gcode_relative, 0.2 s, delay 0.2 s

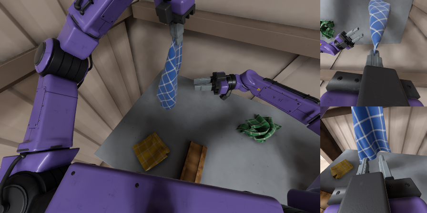R 527 -101 213, -4 98 -21, 100 5 2, 30. L 519 13 414, 24 -20 -95, 59 81 -3, 2. Base. Head 9 56. Camera 120 10 600, 55 8 -83, 15 -99 0

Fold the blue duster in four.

T1 G91 G1 X5.9 Y2.0 Z-1.7 A0.5 B-2.5 C0.1 S29.7
T2 G91 G1 X0.3 Y0.4 Z-0.7 A0.2 B0.0 C-5.0 S3.0
